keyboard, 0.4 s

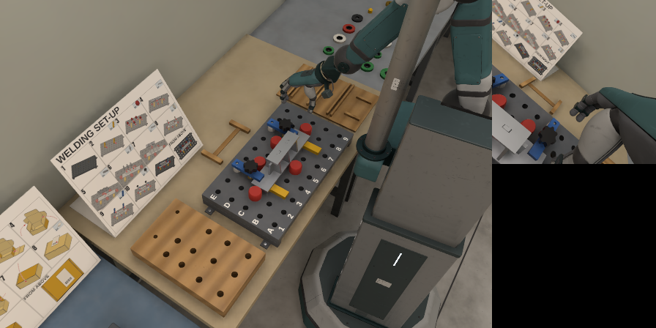R 156 1021 988, -4 100 -5, -84 -1 54, 70, tips 15 5 124, 24 89 125, 7 89 125. Base. Camera 2050, 0 80 60, 100 0 0

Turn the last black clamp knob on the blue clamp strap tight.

> d7 r7 s3 i2 q4 l2
